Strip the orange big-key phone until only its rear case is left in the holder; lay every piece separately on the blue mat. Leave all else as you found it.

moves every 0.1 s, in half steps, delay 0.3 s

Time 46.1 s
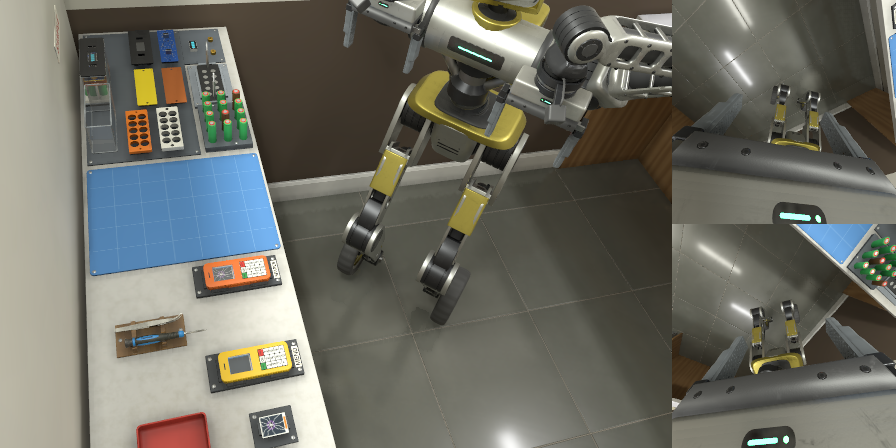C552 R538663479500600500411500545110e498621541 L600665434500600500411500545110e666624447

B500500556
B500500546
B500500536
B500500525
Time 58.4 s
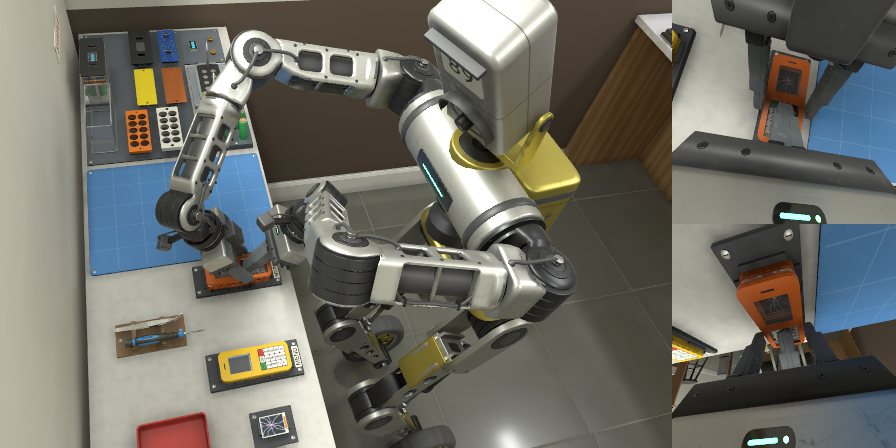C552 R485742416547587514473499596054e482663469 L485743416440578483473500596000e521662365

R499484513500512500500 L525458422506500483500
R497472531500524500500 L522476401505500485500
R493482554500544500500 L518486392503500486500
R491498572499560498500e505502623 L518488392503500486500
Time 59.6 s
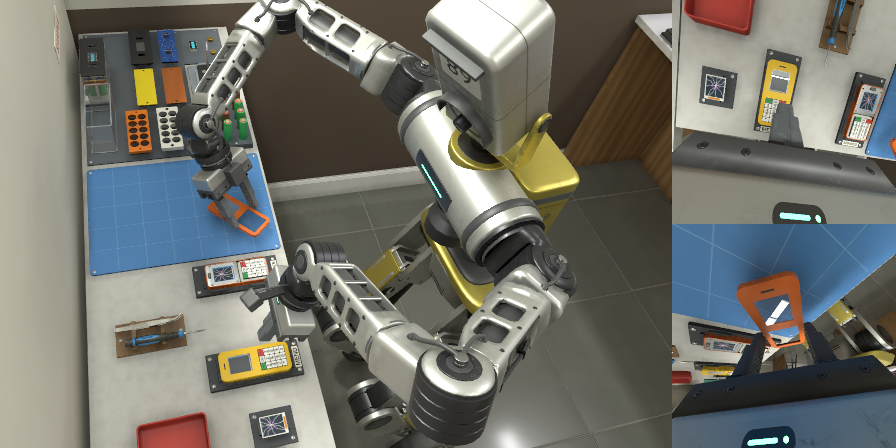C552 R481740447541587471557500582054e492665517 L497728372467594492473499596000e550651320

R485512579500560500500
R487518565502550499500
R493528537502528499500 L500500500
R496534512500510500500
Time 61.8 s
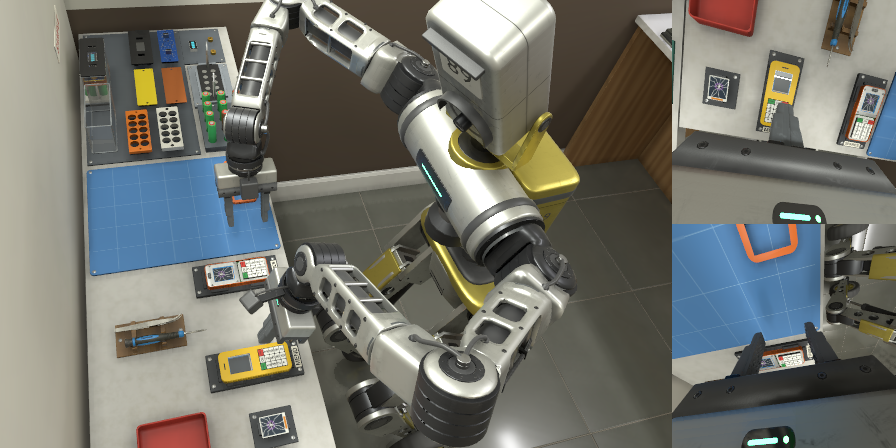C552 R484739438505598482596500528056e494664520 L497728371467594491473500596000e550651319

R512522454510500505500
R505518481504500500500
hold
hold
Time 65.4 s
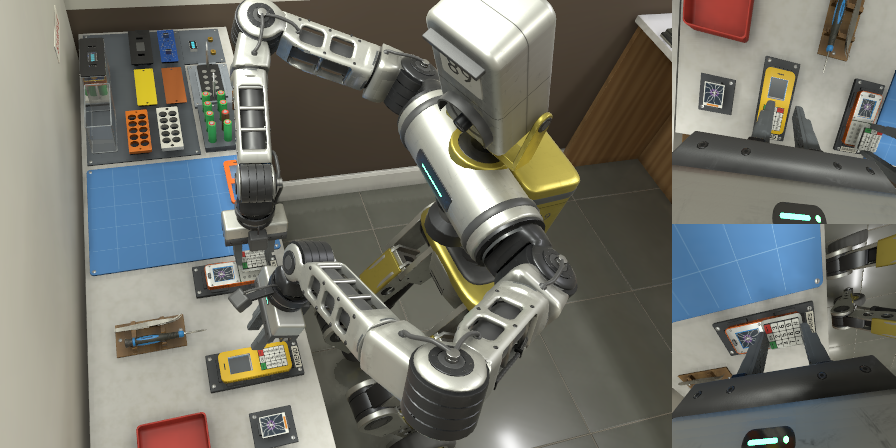C552 R487739422499600499596501527045e483658490 L489730373469595491473500596026e545652323

R485520594 L400518517502500495500
R488524573 L410526516500500496500
R490528547e517528543 L434536513501500497500
R495532521e505530518 L464542507
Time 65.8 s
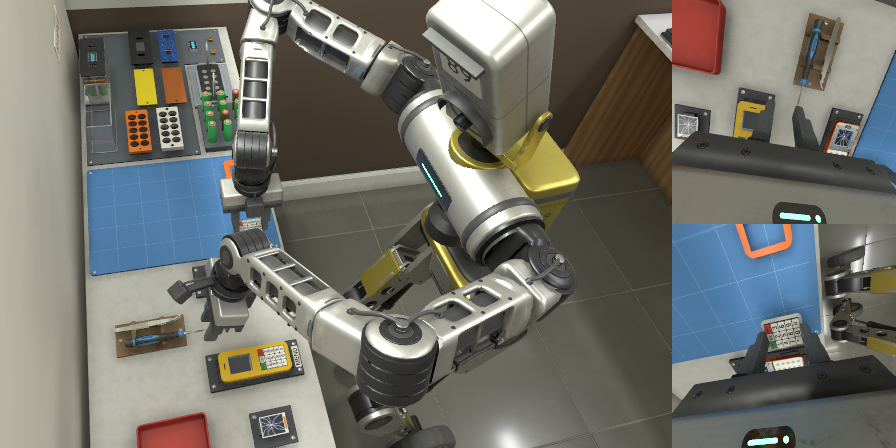C552 R484742441500600499596501527045e487659506 L470732376473596492473500596026e536656331

R500524504e498520501 L487534501
R501510497 L497518499
R499502498500500500511
R500500500
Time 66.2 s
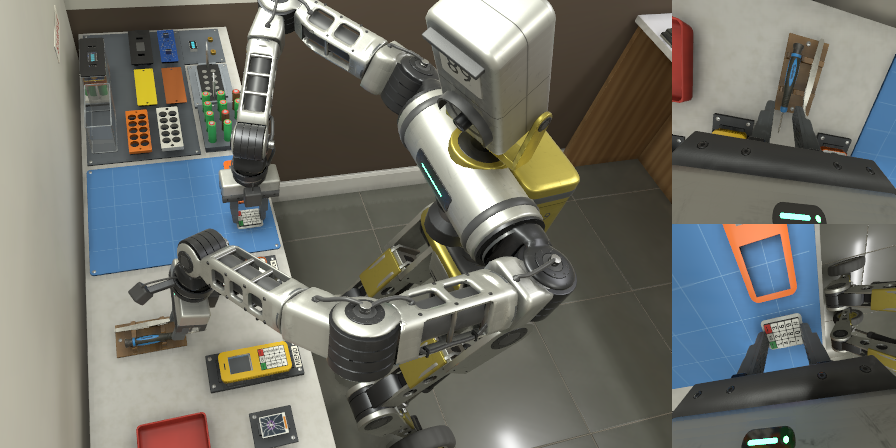C552 R483748449500600500596500527045e491666516 L459741379476597493473500596026e528666342

hold
hold
hold
hold
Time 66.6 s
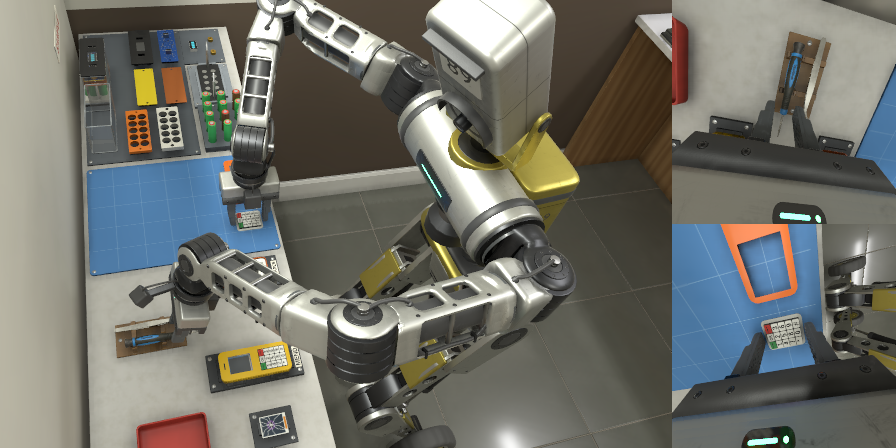C552 R483749449500600500596500527056e491666516 L459741379475597493473500596026e528666342

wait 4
L496514500
L492528501
L493532503499500498500
L496524501
L500512500
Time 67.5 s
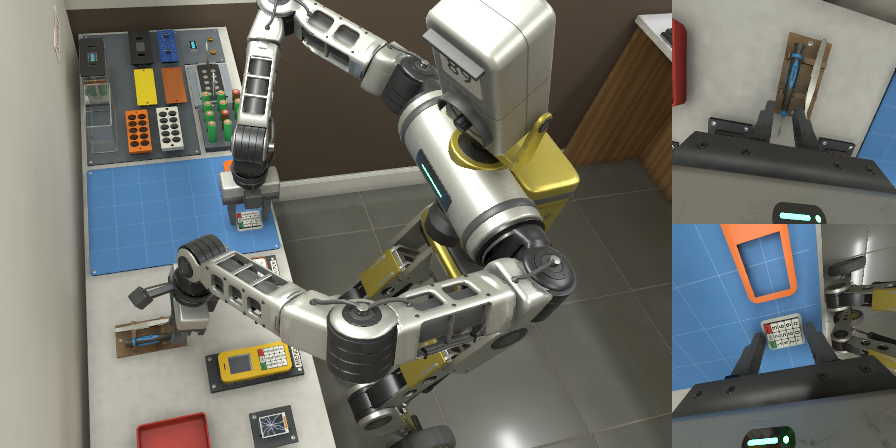C552 R483749449500600500596500527056e491666516 L458744379475597493473500596026e527668343

hold
hold
hold
L498500501500500500474
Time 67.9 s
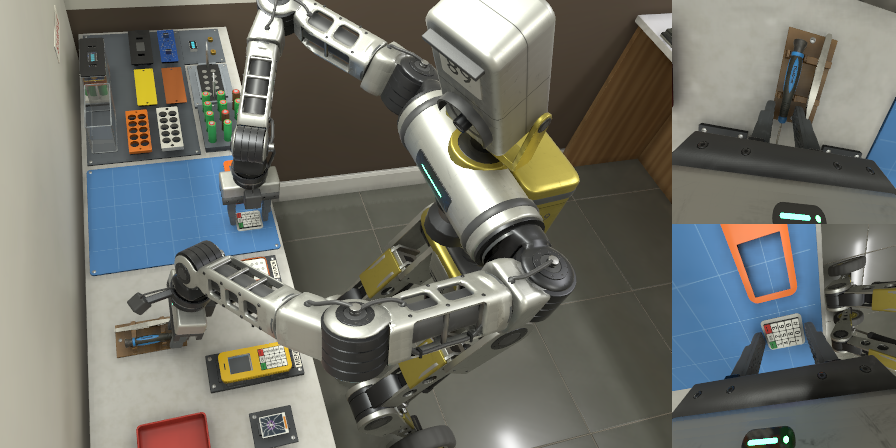C552 R483749449500600500596500527056e491666516 L457747379476597492473501596026e526670344

hold
L500500500
hold
hold
hold
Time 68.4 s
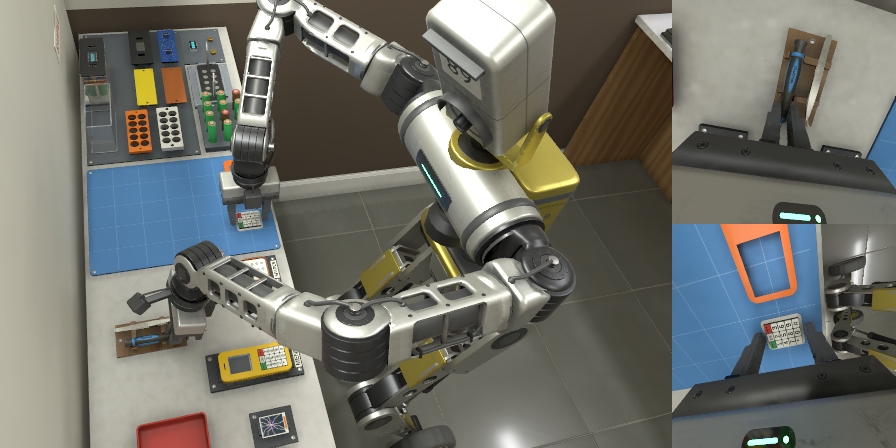C552 R483749449500600500596500527056e491666516 L457747379476597492473501596010e526670344

L500494500
L500482500
L500472500
L500470500
L500478500
L500488500
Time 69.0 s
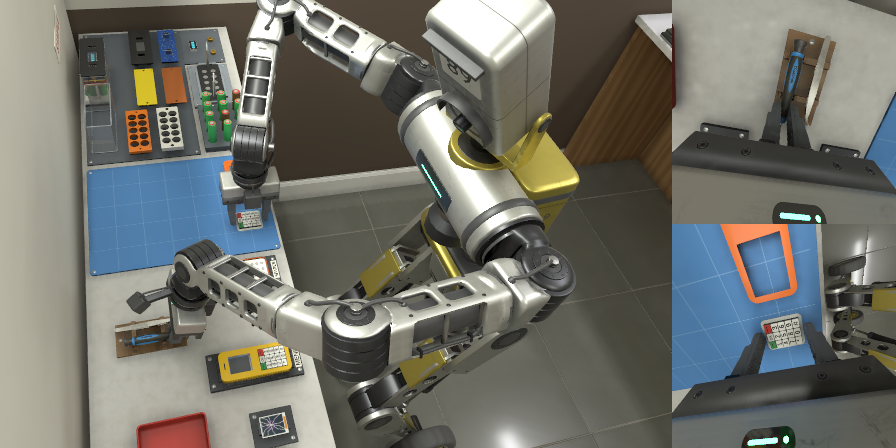C552 R483749449500600500596500527056e491666516 L457745379476597492473501596010e527669343

hold
L500500500
hold
L499486503501502504500
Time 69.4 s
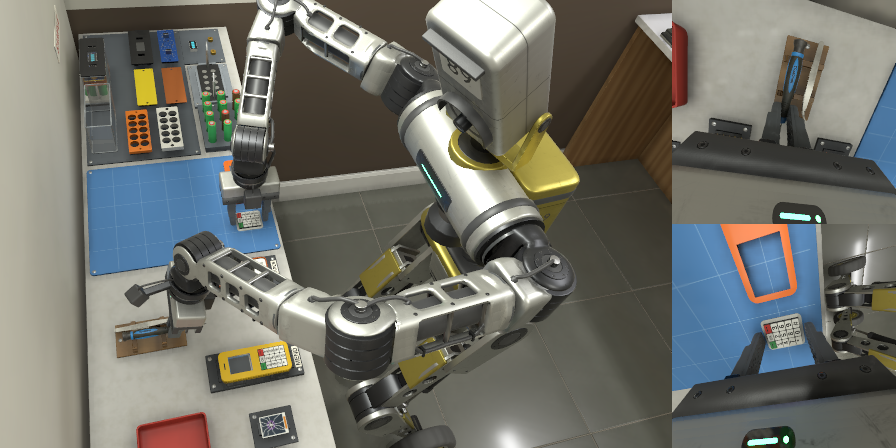C552 R483749449500600500596500527056e491666516 L457741379476597492473501596010e527667343

L500460504504508509500e511470485
R499484498 L498450511505516524500
R496458495500498500500 L498460518508526538500
R486432482497492499478 L500472523512532547500
R473416463494484496500 L502472527513536551500
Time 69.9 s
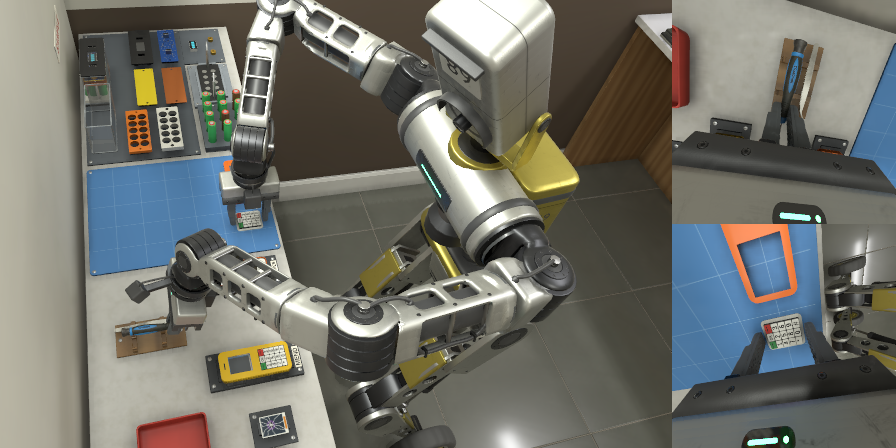C552 R483748449500600500596500527056e491665516 L457735380470595495477498597010e529662340

R461410449491480493500 L503472531513538551500
R454408443488476492500 L503470531514536553500
R453408441489474494500e489468461 L505470530514536553500
R453408441487474494500e488468453 L505468530514538553500
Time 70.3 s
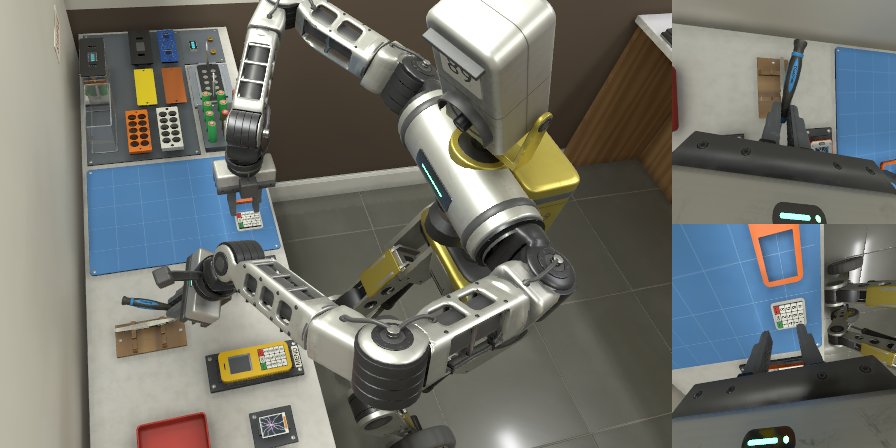C552 R480736445501600497594500533034e491661515 L457730384444582511500487599010e536660330

R453408441489474494500 L508468531512538553500e548610458
R453410441488474492500 L510468531512536553500e554632468
R453410441488476492500 L510468526511534551500e554630485
R453410441487476494500 L511468522511532550500e548612501
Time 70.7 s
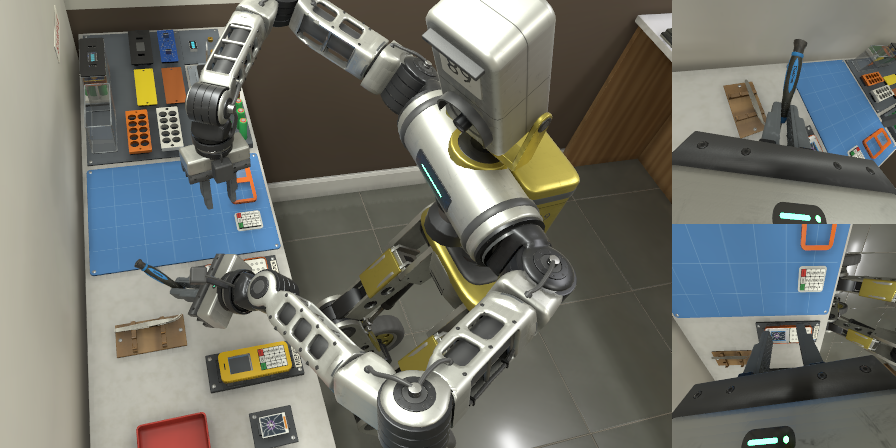C552 R470715433508599489587499550034e489655507 L458723391424554537533482593010e545671319

R465424432490478495500 L511474517510528543500
R486454413492484497500 L510482513509522535500
R504494415495490498500 L506488510506514521500
R515534439 L502494506
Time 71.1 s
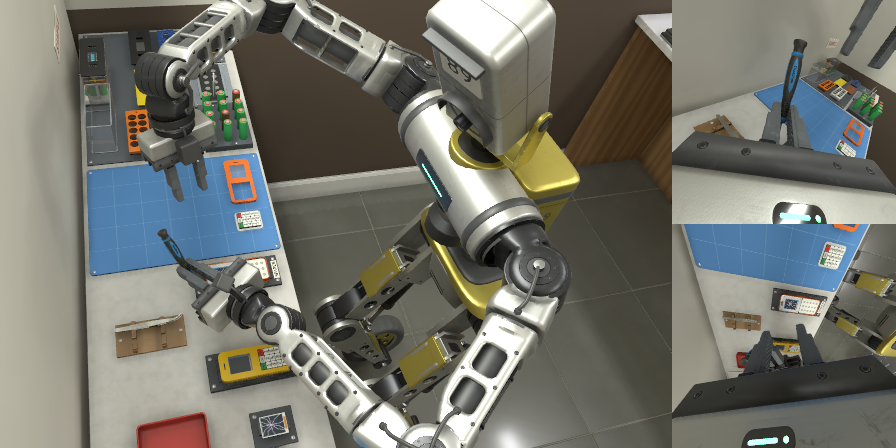C552 R459693418517597482574500567034e485649488 L461716398424516563563494577010e557700315

R516556464 L499498503501502502500
R515566479
R511560485
R509550490
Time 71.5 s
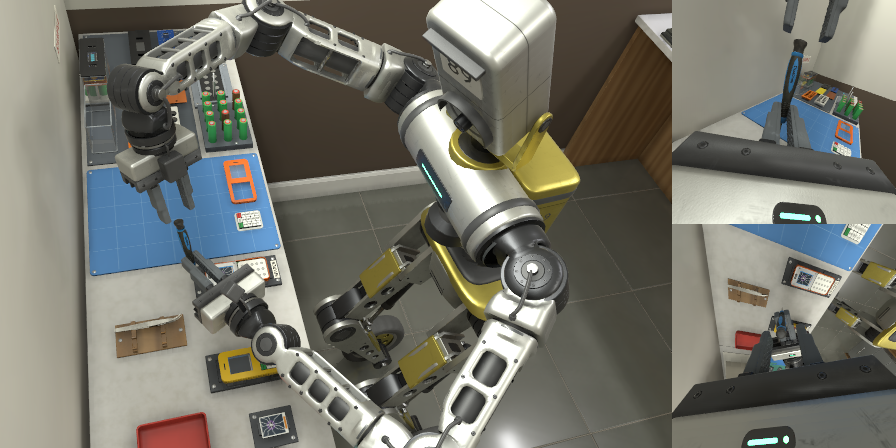C552 R460694403520596481569500572034e484651476 L463713399428504570570500572010e558704316

R507534495
R504516499
R502504499
hold
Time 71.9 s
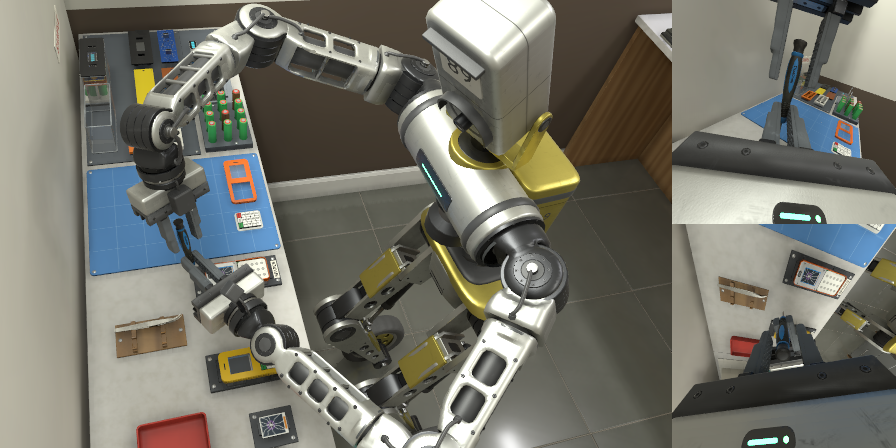C552 R462706400519596480570501572034e482656476 L462713399429504570570500571010e558704316

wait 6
R500500500500500500466
hold
hold
L499500498
